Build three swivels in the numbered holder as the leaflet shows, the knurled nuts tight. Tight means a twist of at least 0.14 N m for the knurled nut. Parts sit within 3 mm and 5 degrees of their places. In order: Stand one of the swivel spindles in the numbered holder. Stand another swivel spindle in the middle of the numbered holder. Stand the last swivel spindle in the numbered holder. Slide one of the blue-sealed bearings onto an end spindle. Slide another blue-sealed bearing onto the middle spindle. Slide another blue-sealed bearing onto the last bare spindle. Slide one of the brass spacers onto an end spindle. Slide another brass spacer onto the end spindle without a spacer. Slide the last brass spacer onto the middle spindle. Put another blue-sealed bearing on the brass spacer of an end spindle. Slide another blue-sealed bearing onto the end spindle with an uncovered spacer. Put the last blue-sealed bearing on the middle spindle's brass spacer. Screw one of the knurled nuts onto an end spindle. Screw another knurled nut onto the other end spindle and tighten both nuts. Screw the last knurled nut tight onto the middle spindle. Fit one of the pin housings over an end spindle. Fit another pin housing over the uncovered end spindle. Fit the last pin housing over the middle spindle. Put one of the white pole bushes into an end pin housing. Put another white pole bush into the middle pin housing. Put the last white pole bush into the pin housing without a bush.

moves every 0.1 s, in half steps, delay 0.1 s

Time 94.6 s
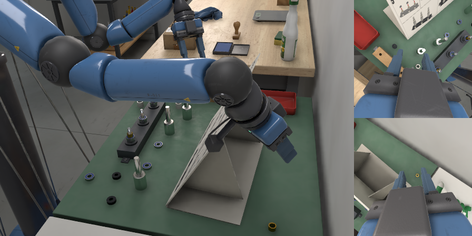C532 R542610387550583526546500411040e439562404 L505617522517584448405500469050e422598543

hold
hold
hold
hold
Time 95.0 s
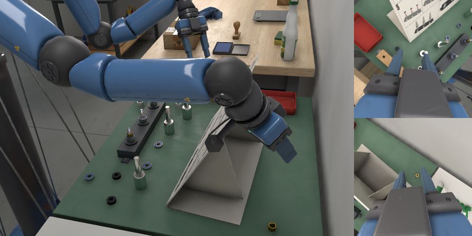C532 R542610387550583526546500411040e439562404 L508615522518583446405500469050e424597543

R500500500
R500506500e500506500 L500506500e500506500
R500516500e500516500 L500516500e500518500
R500528500e500530500 L500528500e500530500
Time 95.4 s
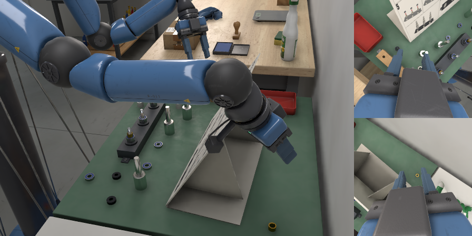C532 R542610387550583526546500411040e439562404 L508616522518583446405500469050e424597543

R500538500e500538500 L500538500e500538500
R500546500e500542500 L500548500e498542500
R500552500e500542500 L500552500e496544500
R500546500e500542500 L498546500e498542500
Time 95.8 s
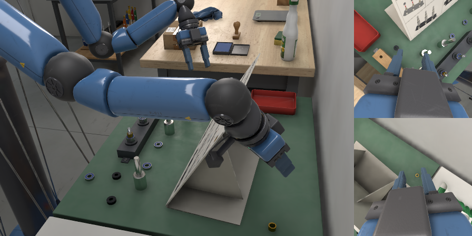C532 R542619387550583526546500411040e439570404 L508624522518583446405500469050e424605543

R498540500e500542500 L498540500e500542500
R498538500e500542500 L500540500e500540500
R500540500e500540500 L500540500e500540500
R500540500e500540500 L500540500e500540500
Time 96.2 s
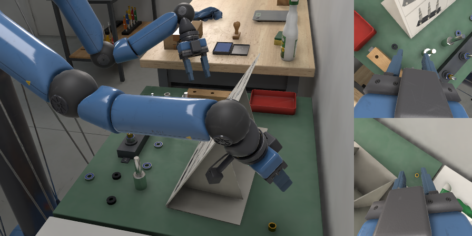C532 R542630387550582526546500411040e439579404 L508635522518583446405500469050e424614543

R500538500e500540500 L500538500e500540500
R500538500e500540500 L500538500e500540500
R500538500e500540500 L498538500e500540500
R498540500e500542500 L498540500e500540500
